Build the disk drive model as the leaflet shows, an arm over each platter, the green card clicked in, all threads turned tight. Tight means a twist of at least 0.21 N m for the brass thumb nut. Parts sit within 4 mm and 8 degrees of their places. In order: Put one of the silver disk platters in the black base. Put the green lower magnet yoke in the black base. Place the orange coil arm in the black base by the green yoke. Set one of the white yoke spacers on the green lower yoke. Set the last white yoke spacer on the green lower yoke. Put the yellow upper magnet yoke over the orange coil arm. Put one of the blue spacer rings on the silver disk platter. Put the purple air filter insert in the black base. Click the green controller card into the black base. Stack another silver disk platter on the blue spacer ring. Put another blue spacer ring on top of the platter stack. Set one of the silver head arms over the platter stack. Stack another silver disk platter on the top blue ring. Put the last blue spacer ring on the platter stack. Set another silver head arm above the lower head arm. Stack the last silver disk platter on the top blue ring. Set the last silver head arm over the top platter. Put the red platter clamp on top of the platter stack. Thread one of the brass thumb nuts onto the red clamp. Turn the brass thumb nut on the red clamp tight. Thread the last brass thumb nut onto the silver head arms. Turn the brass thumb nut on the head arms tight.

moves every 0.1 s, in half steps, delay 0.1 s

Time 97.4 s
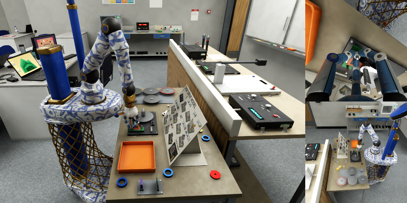C528 R469664481500600500495500600011t500489646i513507646m487507646e450523492

R501498498t500501500i497499499m503498499
Rt500499500i501500500m499500500
R500496500t500499500i501501500m499501500
R500492500t500498500i501501500m498501500
R500486500t500498500i502501500m498501500
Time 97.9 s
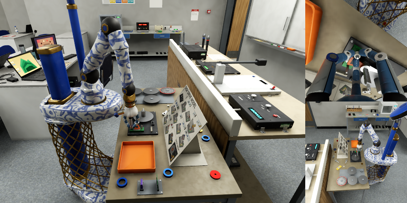C528 R469663481500600500495500600015t500487646i515508646m485508646e450522492

R500472500t500493500i505503500m495503500e480482525
R504456501t500493500m496502500e470472535
R527438504t500494500i503502500e463470543
R556434507t500497500e471476543
R585442525e490490541
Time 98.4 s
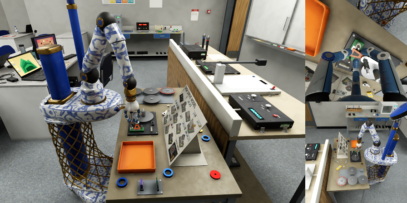C528 R474651482501600500495500600027t500479646i519511646m481510646e442516501

R602456546t500499500
R603472567500498500500
R596482585500496500500
R585492596500494500500
R577498605501494498500
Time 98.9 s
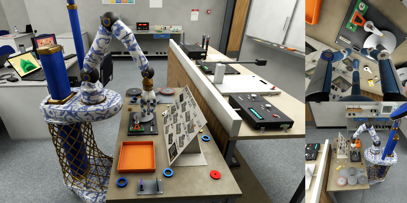C528 R499644500499600499493501600028t500478646i519511646m481510646e449518511

R569506609501494498500
R561510610
R558516616501494498500
R553520614501494498500e536534557
R551524615501494498500e537540560
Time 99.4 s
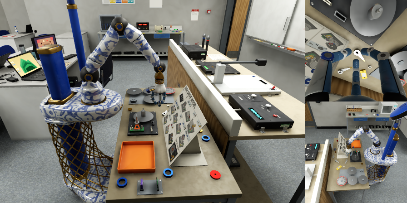C528 R515647529499600499487501599028t500478646i519511646m481510646e459526524

R550528614501496498500e538546558
R551534612501496498500e539554557
R550540604e539560554
R548544590e538562548
R543542571e533558539
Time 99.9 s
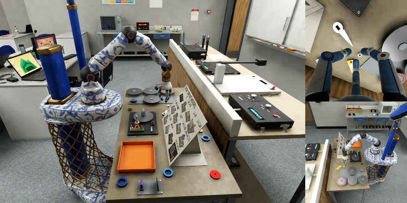C528 R527656558499600499485501599028t500478646i519511646m481510646e469541539

R532534543e523544523
R518526522e514530511
R508514506e507512503
Re503502500
hold
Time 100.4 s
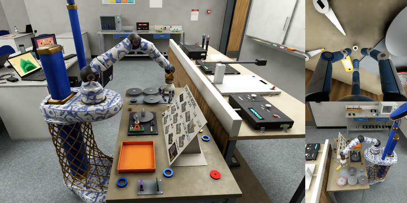C528 R532662564500600499485500599028t500478646i519511646m481510646e473548543

hold
R501510496
R499524494
R501538496
R500544497
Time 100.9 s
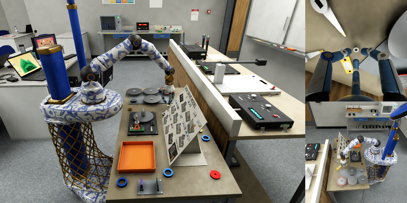C528 R532667563500600500485500599028t500478646i519511646m481510646e474550543

R498538499
R500526500
R500512500
hold
R500502500m500501501
Ri500500501
Rt500502501i499499501m501500501
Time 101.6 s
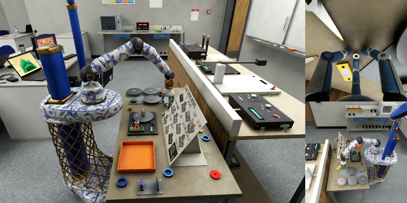C528 R532672563500600500485500599027t500478647i519511646m481510647e476554543

Rt500504500i497498500m504498500
R501500498t500505500i496498500
Rt500506500i496498500m505498500
Rt500505500i496498500m504498500
Rt500505500i496498500m504498500
Rt500505500i496498500m504497500
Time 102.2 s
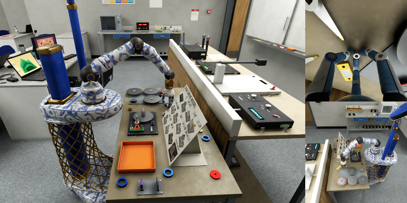C528 R532672563500600500485500599015t500486647i515508647m487508647e476554543

Rt500501499i499499499m501499499
Rt500504498i495497497m506497497
Rt500507496i491495495m510494494
R498498499t500509496i489494494m511494494
R497486495t500508496
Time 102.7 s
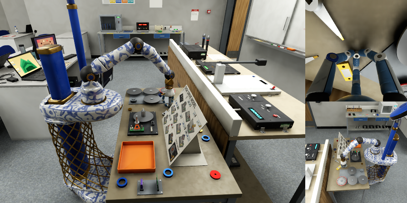C528 R532672563500600500485500599012t500487646i513507646m488507646e476554543

R494470485
R485458458
R475452429
R465450406e472434449
R459452398e467436445
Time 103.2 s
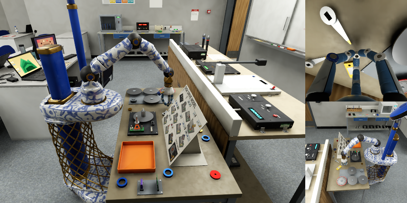C528 R528663552500600500485500599011t500488646i513507646m488507646e471542535

R454454394500498500500e465440441
R451458392e463446440
R447464391500496503500e462452442
R444470394500494503500
R440476396499494502500
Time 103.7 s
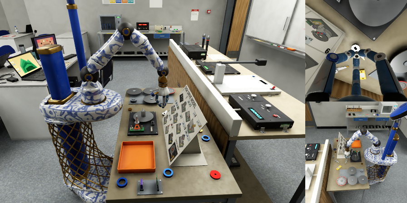C528 R515652522501600501482499598011t500488646i513507646m488507646e461527519

R437480396499496502500
R432486397499496502500
R429494400499496502500
R424506403
R423516410
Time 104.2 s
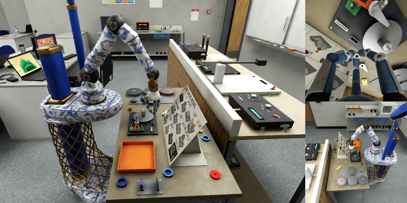C528 R499649498501600501479500598011t500488646i513507646m488507646e451520505

R431526427i490496495m511493494
R442530444
R465530467499500502500
R484526485
hold
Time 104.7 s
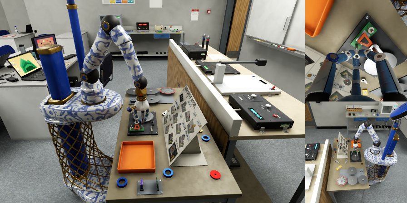C528 R485656483500600501478499598011t500488646i512508646m488507646e450521496

R500504500
hold
hold
R500504500
R498508499
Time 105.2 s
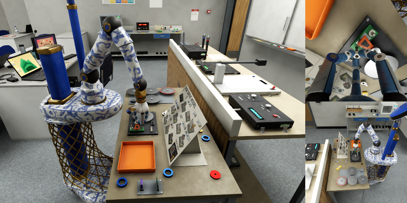C528 R485657483500600500478500598011t500488646i512508646m488507646e451522496

R500508500
R500506500i491494495
R500508500
R500510500
hold
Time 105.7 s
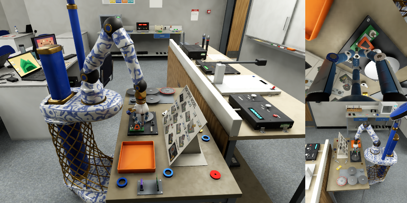C528 R485660482500600500479500598011t500488646i513507646m488507646e453523495

hold
hold
R500508500
R500518500m512495493
R500520500
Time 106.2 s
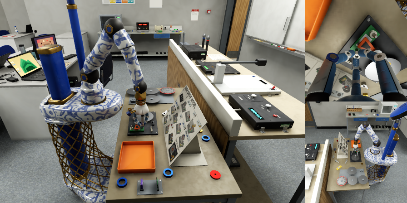C528 R485662483500600500479500598011t500488646i513507646m488507646e454524495

R500516500
R500508500
Ri490496495m510494494
hold
hold
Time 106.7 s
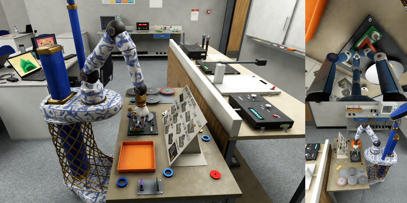C528 R485664483500600500479500598011t500488646i513507646m488508646e456526494

Rt500504498i495498498m506497497
R500498500t500499500i500499500m501500500
Ri501500500m500501500
R500496500t500499500i502501500m499501500
R500492500t500498500m498501500
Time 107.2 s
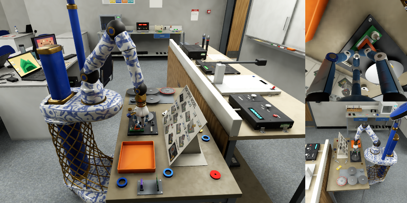C528 R485664483500600500479500598015t500486646i515508646m487509646e456526494

R500486500t500497500i502501500m498501500
R500470500t500497500i502502500m497502500
R498454499t500496500i502501500m498501500
R498434499i501501500e453464529
R500424500m499500500e445462533
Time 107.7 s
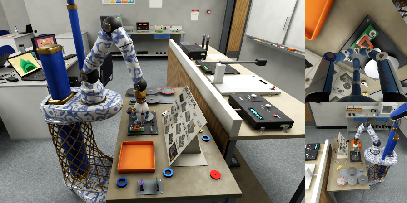C528 R485654482501600500479500598022t500481646i517509646m484510646e448520498

R502436501t500499500
R500458500m499500500
R498480499
R500494500
hold
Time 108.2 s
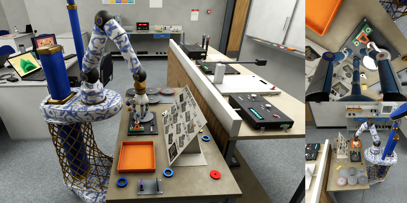C528 R485644483500600500479500598023t500480646i517509646m483510646e441515501

hold
Rt500499500
Rt500491503i508505503m492504503
Rt500471506i525515506m475514506
Rt500455504i539523504m460523504
Rt500452498i542525498m455526497
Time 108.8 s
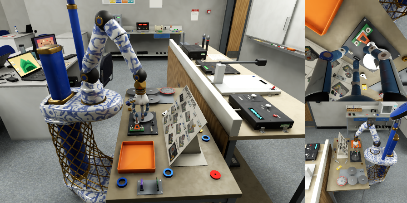C528 R485644483500600500478500598074t500454653i538522652m462522652e441515501

Rt500465494i533519494m467519494
Rt500482495
Rt500492497i509505497
Rt500497499
hold
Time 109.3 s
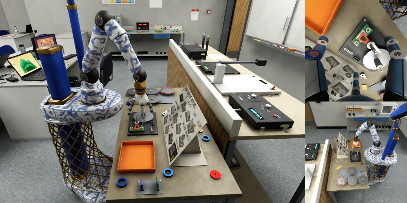C528 R485644483500600500478500598142t500418647i571541647m429541647e441515501

hold
R507496513t500506500i497498500m503499500
R517494534t500512500i492495500m507496500
R532490566499498502500t500512500i490494500m510494500
R547490591500496500500t500510500i490494500m510494500
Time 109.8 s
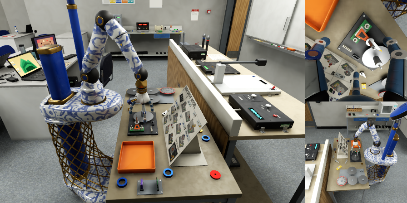C528 R488643489500600500478500598130t500428647i564537647m436537647e442515504

R558494610500486500500t500507500i490494500m510494500
R566500616500476500500t500505500i490494500m510494500
R571506616500470500500t500504500i490494500m510494500
R575512614503470500500t500505500i490494500m510494500
R578518611503470500500t500507500i490494500m510494500
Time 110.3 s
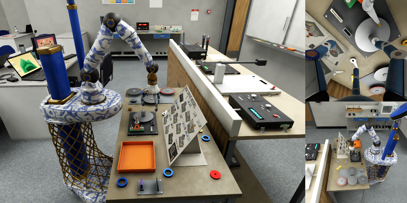C528 R507644522499600499457500590098t500439647i547527647m453527647e451520515

R579522606501470498500t500508500i490494500m510494500
R581526603501470498500t500509500i490494497m510494497e559550547
R583528602501470498500t500509500
R587530600501470498500t500509500i496498497m504498497
R588532596501472498500t500509499i497499497m503499497
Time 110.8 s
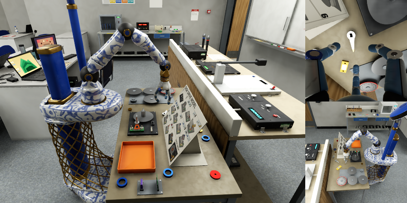C528 R526650546499600499436500577072t500451647i536520644m464521644e468535527

R589536594502474497500t500506497i499500499m501500499
R591542591502478497500t500506499i491495496m509495496
R583544579t500503498i500500499m500500499
R568544562t500504499i497498499m503498499
R546538539t500509498i493496498m507496498
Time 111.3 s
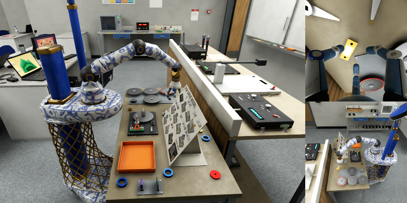C528 R547662570498600500426499567059t500460644i531518641m469518641e481561538

R525532520t500499500i501501500m499500500
Rt500502499i498499499m502498499
R503506500500500497500t500497498i507504501m493504501
Rt500499498m495503501
R501500498
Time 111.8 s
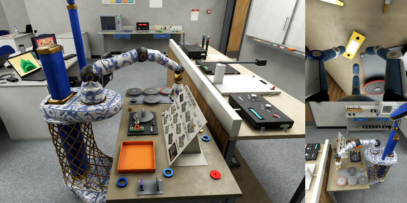C528 R549665571500600500426500567059t500462642i532519641m468519641e483567540

hold
hold
R501512496500496500500
R501526493500494500500
R501538493500494500500
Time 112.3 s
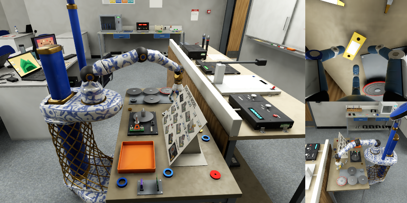C528 R549668570500600500424500565063t500461642i534520641m466520641e483568539

R500542497
R500536500500498500500
R500528500
R498516499
Rt500499500
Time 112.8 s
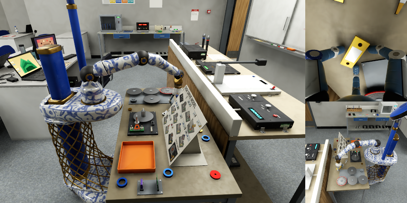C528 R550674570500600500423500564063t500461641i535520640m466520641e485573540

Ri500499501
hold
Rt500501499i496498497m502498497
Rt500506494i492495492m507496492
Rt500512492i488493493m511494493
R497510500502500501500t500511494i490494495m510494495
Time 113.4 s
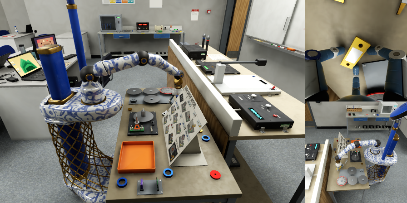C528 R550675570500600499423501564047t500467635i526516634m474516634e485573540

Rt500506499i499499500m501499500
Rt500502504i498498499m502497499
Rt500505502i493494496m507494496
Rt500509500i489491493m511491493
R497502500i491492494m510492494
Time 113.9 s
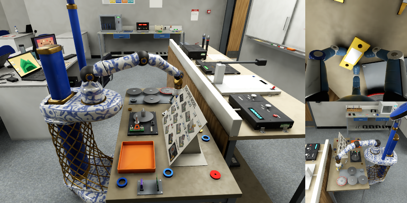C528 R550675570501600500423501564039t500467637i520514631m480514632e485573540

R494492498t500512495i488491492m512491492
R488476493t500514489i491491494m509491494
R467458471t500515488i493492495m506492495
R442448448i497492497m503492497
R421448429500504500500t500513493i498490497m502491497e459384465
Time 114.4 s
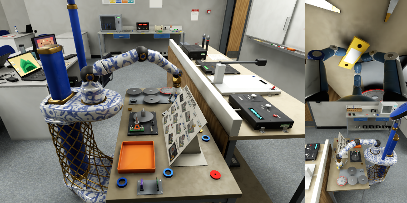C528 R543668564500600500423500564033t500467634i514514630m486514630e482560535

R413454420499508502500
R411458413499518502500i498489496m502489496
R412460409500528503500
R413462407500532503500
R414464406500534503500i499488496m501489496
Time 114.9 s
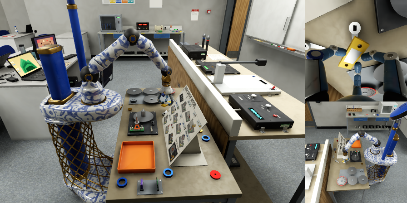C528 R521658542501600501436500577033t500467634i514514630m486514630e468535524

R417464405499534502500
R418464404499534502500
R419466402499534504500
R421466401499534504500
R422468399499534502500i500488495m500489496e438460471
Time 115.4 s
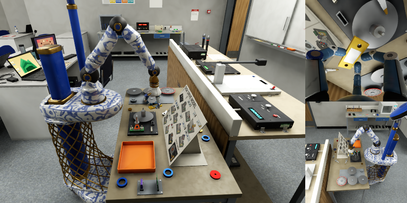C528 R500649517500600500461500592032t500466634i514513630m486513630e452520513

R421470401499534502500
R422476399499534502500
R426486397499532502500i495493495m505493495
R434508409499528502500
R446532426500524503500
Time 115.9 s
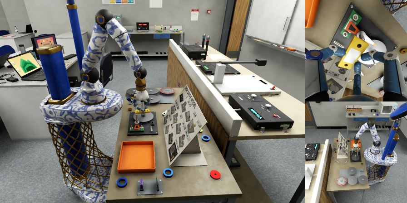C528 R480647490501600501491500600032t500466634i514514630m486514630e440514505

R467558451499514502500
R483570473
R493558489
R498538499
R500518500
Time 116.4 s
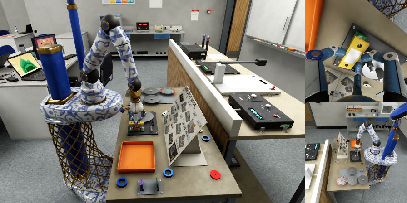C528 R477660485500600500495500600032t500467634i513514629m487514629e450521497

hold
hold
hold
R499498502504500501500
R499496502509502502500
R498496499512502502500
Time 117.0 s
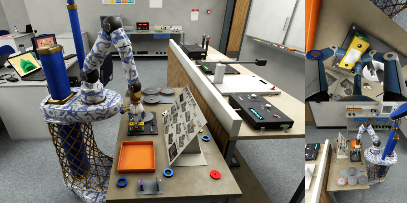C528 R477661485500600502495498600032t500467633i513514629m487514629e450522494

R500496500513500500500
R499496502513500500500
R499496502510500500500
R499502502
R500510500503500500500
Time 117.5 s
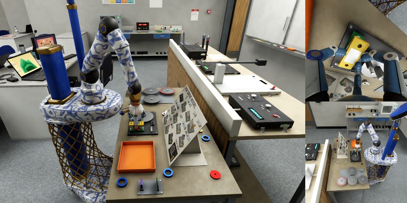C528 R477660485499599512496488599032t500467633i513514629m487514629e448522488

R500512500
R500510500
hold
hold
hold
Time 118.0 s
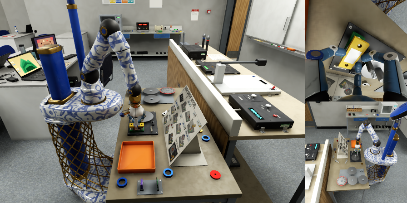C528 R477663485499599513496487599032t500467633i513514629m487514629e450524486

R498506499
R498512499
R500516500
R500512500
R500506500
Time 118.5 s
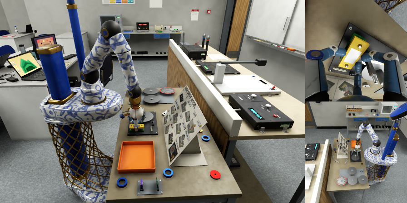C528 R477666485499599513496487599032t500467633i513514629m487514629e452526484

hold
hold
Rt500512496i497495498m503495498
Rt500507501i505500504m495500504
R500498500t500498507i514505509m486505509
R500496500t500495506i517506509m483506509
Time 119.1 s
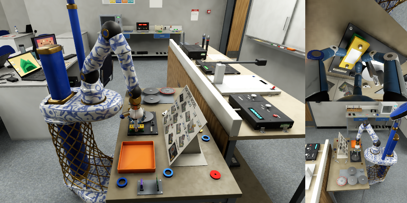C528 R477665485499599512496488599041t500466638i520517635m480517635e452526485

R500494503t500492505i520507509m481507509
R499486502t500495501i512502504m487502504
R500468500t500497501i506500502m494500502
R500448500t500500501i501499500
R499424502t500500501m501499500e445454546
